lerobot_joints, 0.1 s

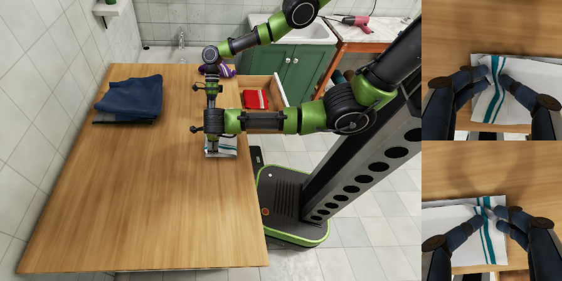R joints -16 33 31 43 -70 72, 566 -13 868, 0 0 -100, 28 -96 0, 14, tips 0 -19 144, 12 11 146, -12 13 146. L joints 7 5 72 41 -74 89, 498 201 869, 0 0 -100, 29 -96 0, 13, tips 0 18 144, 12 -13 146, -12 -12 146. Torso joints 833. Base. Camera 380 705 1564, 15 -60 -78, -96 -28 3
{"right_j1.pos": -15.5, "right_j2.pos": 32.5, "right_j3.pos": 30.9, "right_j4.pos": 42.9, "right_j5.pos": -70.5, "right_j6.pos": 71.8, "right_grip.pos": 11, "right_thumb_x.pos": 0.0, "right_thumb_y.pos": -18.9, "right_thumb_z.pos": 143.9, "right_index_x.pos": 11.5, "right_index_y.pos": 11.0, "right_index_z.pos": 145.5, "right_middle_x.pos": -11.5, "right_middle_y.pos": 12.5, "right_middle_z.pos": 145.6, "left_j1.pos": 6.7, "left_j2.pos": 5.3, "left_j3.pos": 72.0, "left_j4.pos": 41.1, "left_j5.pos": -73.7, "left_j6.pos": 89.3, "left_grip.pos": 10, "left_thumb_x.pos": 0.0, "left_thumb_y.pos": 17.5, "left_thumb_z.pos": 143.9, "left_index_x.pos": 11.5, "left_index_y.pos": -12.8, "left_index_z.pos": 145.8, "left_middle_x.pos": -11.5, "left_middle_y.pos": -12.0, "left_middle_z.pos": 145.8, "t1.pos": 833.4, "forward.pos": 0.0, "left.pos": 0.0, "turn_left.pos": 0.0}

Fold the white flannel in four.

{"right_j1.pos": -14.8, "right_j2.pos": 32.0, "right_j3.pos": 32.1, "right_j4.pos": 42.6, "right_j5.pos": -71.4, "right_j6.pos": 71.9, "right_grip.pos": 30, "right_thumb_x.pos": 0.0, "right_thumb_y.pos": -27.9, "right_thumb_z.pos": 145.9, "right_index_x.pos": 11.5, "right_index_y.pos": 27.0, "right_index_z.pos": 146.5, "right_middle_x.pos": -11.5, "right_middle_y.pos": 26.5, "right_middle_z.pos": 146.6, "left_j1.pos": 7.7, "left_j2.pos": 5.0, "left_j3.pos": 72.5, "left_j4.pos": 41.0, "left_j5.pos": -74.5, "left_j6.pos": 88.8, "left_grip.pos": 30, "left_thumb_x.pos": 0.0, "left_thumb_y.pos": 27.5, "left_thumb_z.pos": 145.9, "left_index_x.pos": 11.5, "left_index_y.pos": -27.2, "left_index_z.pos": 146.9, "left_middle_x.pos": -11.5, "left_middle_y.pos": -26.5, "left_middle_z.pos": 146.5, "t1.pos": 833.4, "forward.pos": -0.2, "left.pos": -0.1, "turn_left.pos": 0.0}
